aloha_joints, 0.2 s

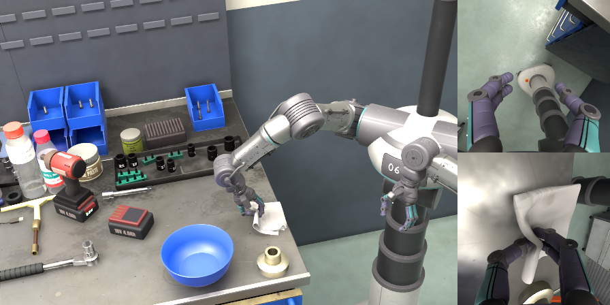R joints 124 4 -39 87 -145 73 -8, 296 -309 30, -29 29 -91, -65 65 40, 0, tips 0 -4 93, 8 4 95, -8 4 96. L joints 101 26 106 125 96 96 -10, 260 30 132, 23 -13 -97, -35 -94 5, 45, tips 0 29 96, 8 -27 97, -8 -28 97. Torso joints 316. Camera 1176 256 985, -66 -48 -58, -55 83 -7
[1.759, 0.460, 1.849, 2.178, 1.669, 1.673, -0.183, 0.54, 0.000, 0.029, 0.096, 0.008, -0.027, 0.097, -0.008, -0.028, 0.097, 2.168, 0.077, -0.674, 1.525, -2.531, 1.279, -0.141, 0.00, 0.000, -0.004, 0.093, 0.008, 0.004, 0.095, -0.008, 0.004, 0.096, 0.316]

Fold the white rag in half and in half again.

[1.762, 0.460, 1.852, 2.175, 1.675, 1.676, -0.185, 0.55, 0.000, 0.029, 0.096, 0.008, -0.027, 0.097, -0.008, -0.029, 0.097, 1.963, 0.213, -0.702, 1.106, -2.514, 1.581, -0.077, 0.00, 0.000, 0.007, 0.087, 0.008, -0.006, 0.090, -0.008, -0.006, 0.090, 0.315]
